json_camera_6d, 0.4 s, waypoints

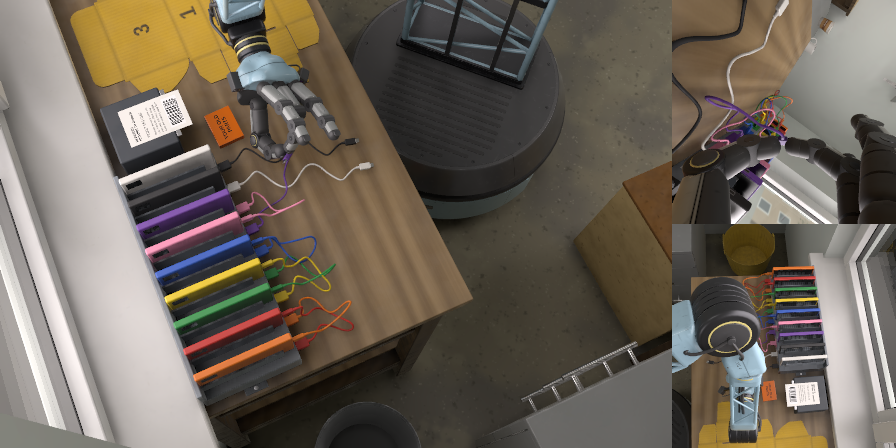R -83 -122 1325, 32 94 -12, 55 -29 -79, 4, tips 0 -16 158, 30 96 176, 0 11 161, -30 94 176. Camera 2052, 0 -34 -94
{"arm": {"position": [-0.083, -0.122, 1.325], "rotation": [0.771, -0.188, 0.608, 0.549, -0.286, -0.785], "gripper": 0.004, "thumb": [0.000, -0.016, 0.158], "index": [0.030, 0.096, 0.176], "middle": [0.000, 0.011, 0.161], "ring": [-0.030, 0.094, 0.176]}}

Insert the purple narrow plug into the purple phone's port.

{"arm": {"position": [-0.106, -0.095, 1.322], "rotation": [0.990, 0.087, 0.116, 0.134, -0.258, -0.957], "gripper": 0.000, "thumb": [0.000, -0.001, 0.149], "index": [0.030, 0.096, 0.176], "middle": [0.000, -0.013, 0.144], "ring": [-0.030, 0.095, 0.176]}}
